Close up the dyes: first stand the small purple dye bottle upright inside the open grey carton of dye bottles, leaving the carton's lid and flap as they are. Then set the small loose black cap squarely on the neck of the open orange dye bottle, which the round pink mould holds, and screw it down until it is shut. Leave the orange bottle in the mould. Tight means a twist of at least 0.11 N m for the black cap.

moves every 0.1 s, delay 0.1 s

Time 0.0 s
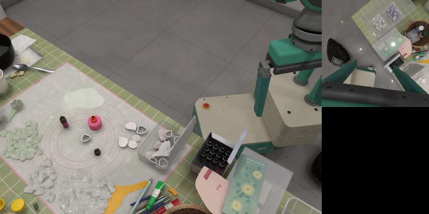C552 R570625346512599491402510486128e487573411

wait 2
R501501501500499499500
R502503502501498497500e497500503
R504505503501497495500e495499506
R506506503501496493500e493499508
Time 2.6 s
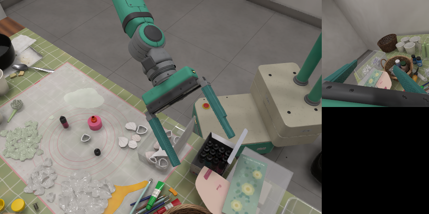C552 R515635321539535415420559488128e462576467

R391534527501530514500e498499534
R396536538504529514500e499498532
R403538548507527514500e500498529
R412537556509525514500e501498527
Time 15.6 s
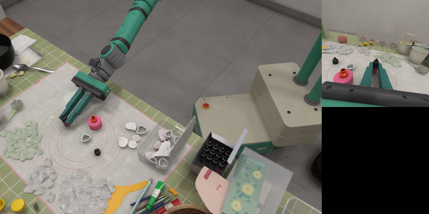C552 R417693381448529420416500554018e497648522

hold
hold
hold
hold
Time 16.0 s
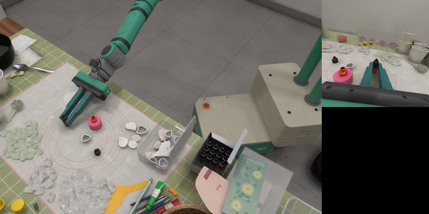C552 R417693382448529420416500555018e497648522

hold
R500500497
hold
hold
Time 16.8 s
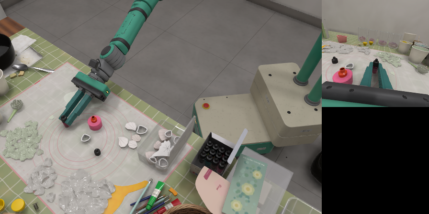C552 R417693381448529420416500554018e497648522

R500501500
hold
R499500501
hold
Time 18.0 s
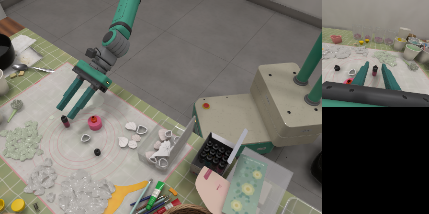C552 R420681384442548434426502567045e482627523

R504482504507508495500e485478491
R503485503505506496500
R502489502504504497500
hold
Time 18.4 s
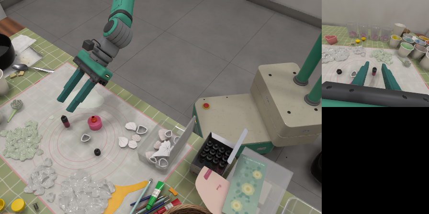C552 R421675385439555443432500573045e477621521

hold
hold
R501499500
R500502499500500500485
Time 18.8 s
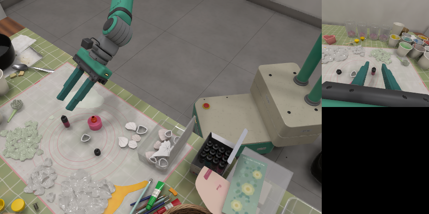C552 R421674386439557445433500574045e476619520

R497509495
R494516492
R492519491
R491519492
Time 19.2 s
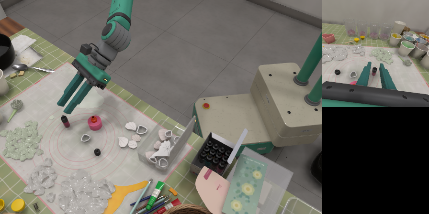C552 R420679383439557444432500574030e476621518

R493515493
R495510496
R497505499
hold
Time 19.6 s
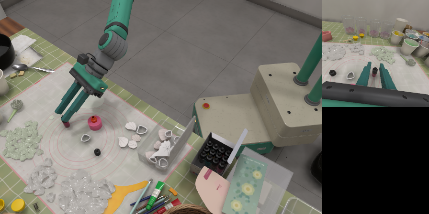C552 R417685381439557445433500574030e476624514

hold
R501499500
hold
hold
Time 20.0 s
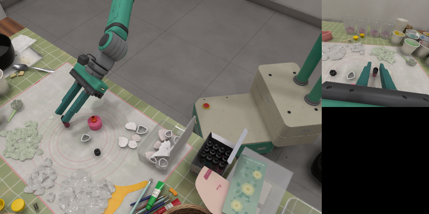C552 R417685380439557444432500574030e476624513

R497500503
R496499505
hold
hold
hold
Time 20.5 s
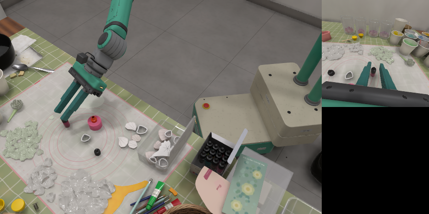C552 R416684382439557445433500574030e476624514

R501501499500500500491
R501501498
hold
hold
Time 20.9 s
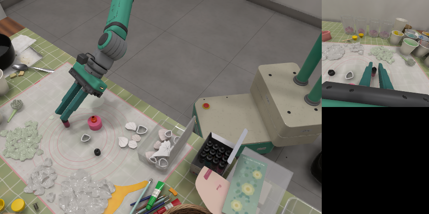C552 R416685381439557445433500574021e476624514

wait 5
R502500499
R503500498
hold
hold
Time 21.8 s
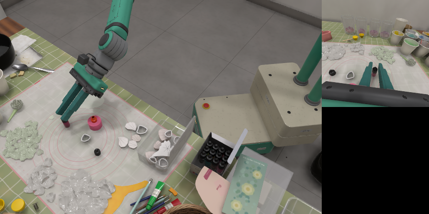C552 R417685381439557445433500574021e476624514

hold
R499500500500500500479
R499500501
hold
hold
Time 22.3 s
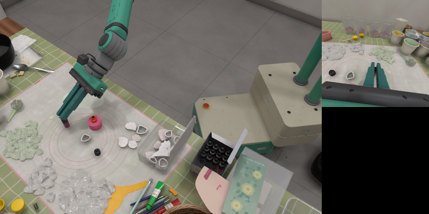C552 R417685381439557444433500574008e476624514

hold
R500500500
R500500499
hold
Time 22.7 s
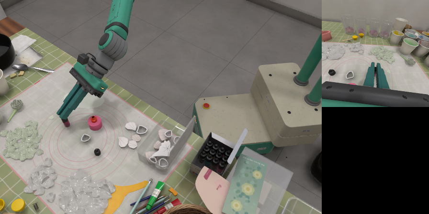C552 R417685381439557445433500574007e477624514

R500500499
hold
hold
hold
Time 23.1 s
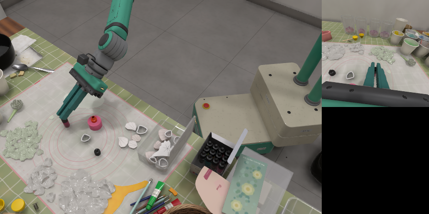C552 R417685381439557445433500574007e476624514

hold
R500491501
R501481501
R503472499
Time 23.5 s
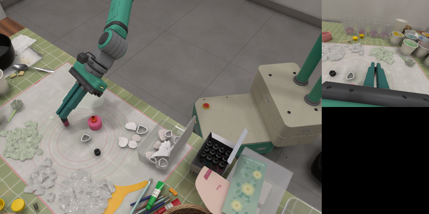C552 R417682381439557445433500574007e476623514

R508465497500499500500
R519460492500498500500e492480501
R528460489501497500500e492481499
R539466485501495499500
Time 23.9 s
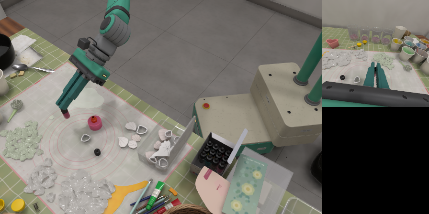C552 R423667378440557443431500572007e473615515

R543472484501494499500
R546476482501494499500
R547476482500494499500
R548476481500494499500
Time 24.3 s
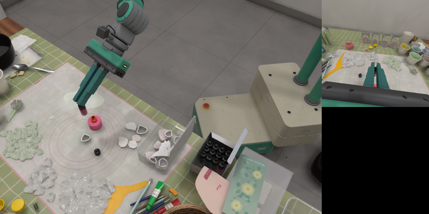C552 R442655372446558439425500567007e470608512

R549477481500493500500
R549477480500493500500
R548476481500494500500
R549477481501494500500
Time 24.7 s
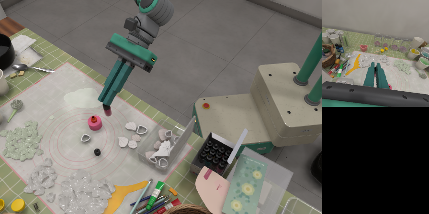C552 R462645364452558434419500559007e466604504

R549479481500493500500e494494470
R550482481500493499500
R551484481499493500500
R552488480499494500500
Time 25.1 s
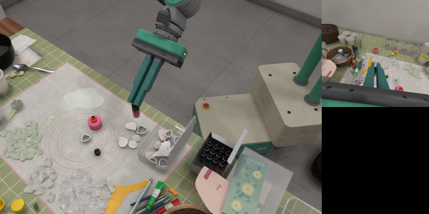C552 R484636356458558430414500551007e464601490

R552492480499494500500
R553495480500493500500
R552498480499494500500
R552503480499494501500
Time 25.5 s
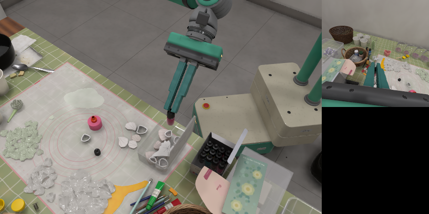C552 R506633348465558426410500543007e464600472

R550510481499495501500
R542522484499497500500
R532535489
R520540494
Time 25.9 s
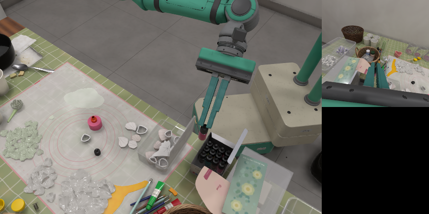C552 R526640340469557424408500538007e469605452

R508540497
R503536499
R501531500e506519507
R501525500e504515506
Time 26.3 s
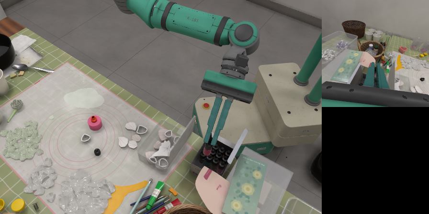C552 R529658339469556423407500538007e473618451

R502519500e503511504
R500510500
R499503501
hold
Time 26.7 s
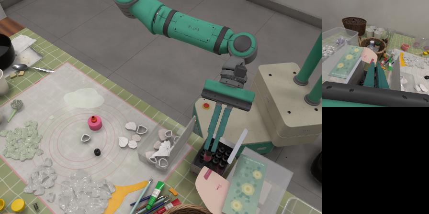C552 R530663339469556423407500538007e475621451

R498499501
hold
hold
R501501499
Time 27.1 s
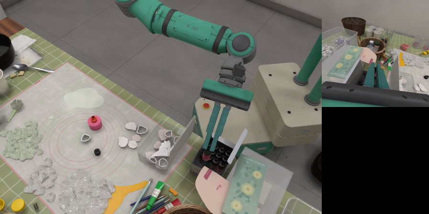C552 R529663339469556424407500538007e474621452

R501507499
R500515500
R500523501
R500528501
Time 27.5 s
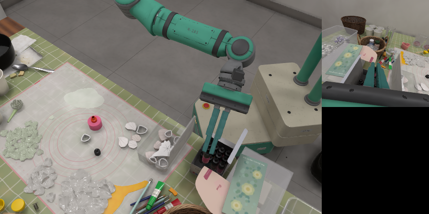C552 R529667339469557424407500538007e475622453

R500528500
R500527500
R500523500
R500518501
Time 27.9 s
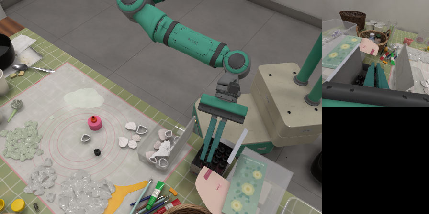C552 R530679339469556424407500538007e477628455

R500513500
R500509500
R500505500
hold
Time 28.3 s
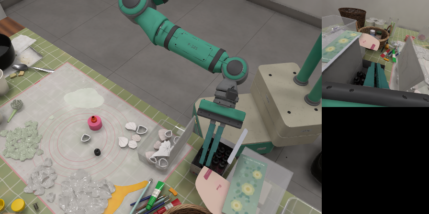C552 R530685339469556423407500538007e478631456

hold
R500500500500500500510
R500500500500500500508
R500498500
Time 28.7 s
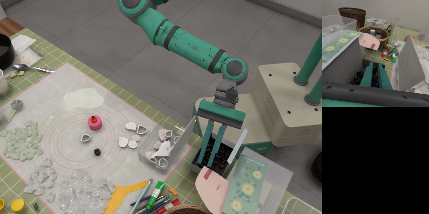C552 R530685339469556423407500538016e478631456

R500490500
R500481500
R500471500
R500462500
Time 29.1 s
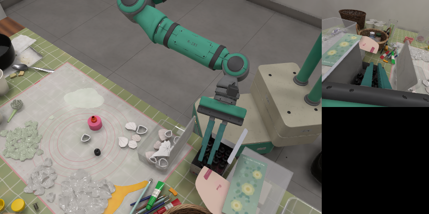C552 R529679339469556423407500538015e477629455

R500454500
R498450500501501500500
R489451503502502499500
R479455505502504499500e489475504
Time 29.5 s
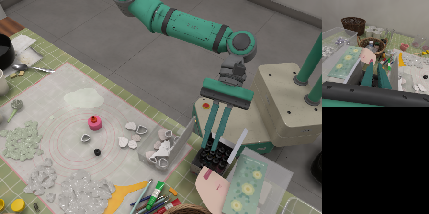C552 R529659339469557424408500538015e474620452

R465468508502505499500
R454482511502506499500
R447493513502506498500
R447499513502506498500
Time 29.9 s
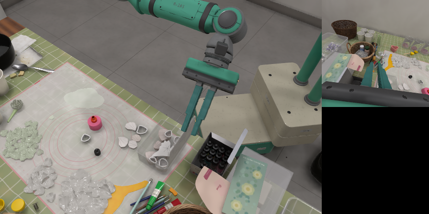C552 R513648343464560429411501545015e468610458

R446505513502506499500
R447510513502506499500
R448515513502506499500
R450520512503506499500
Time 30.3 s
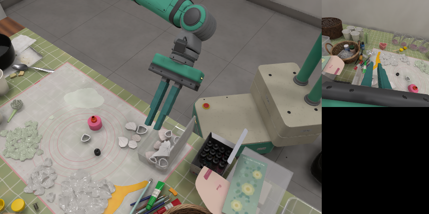C552 R490650349460563434415501553015e465606474

R453525512502506499500
R455529512502506499500e504511522
R457531511502506499500
R459531511502506499500
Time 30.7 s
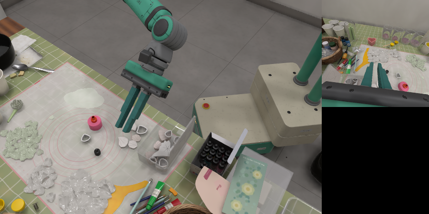C552 R469662354455566440420501560015e465608485

R464530510501505500500
R469529508501503500500
R477528505
R482526504500501500500
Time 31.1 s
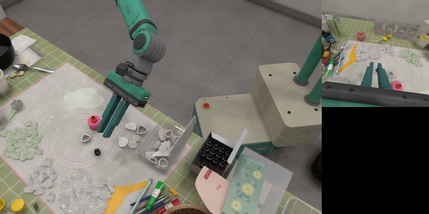C552 R455675357452568444424500565015e467612490

R490522502
R495519501
R498511501
hold
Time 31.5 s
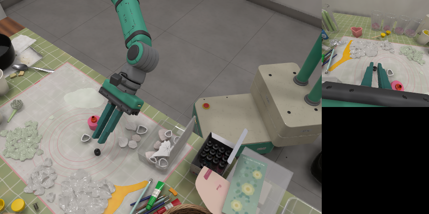C552 R450684358452568444424500565015e469617492

hold
hold
R498505499500500500521
R496511497
R495517495
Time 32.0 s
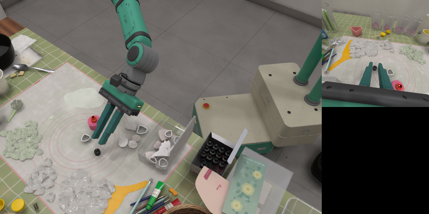C552 R450686358452568444424500566036e469619491

R494519494
R494519494
R495516495
R497512496
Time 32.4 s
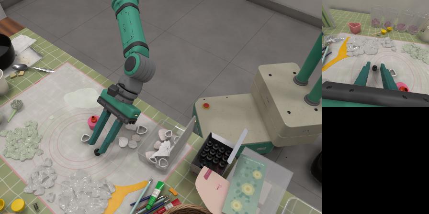C552 R448693356452568444424500566036e470622489

R498508497
R499504498
hold
hold
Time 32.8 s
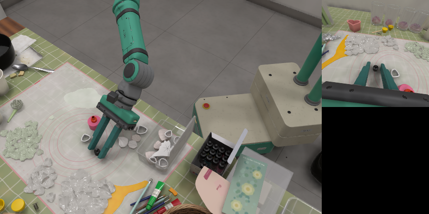C552 R447697354452568444424500565036e471624487

R498500501
R498500501500500500464
hold
R502500499
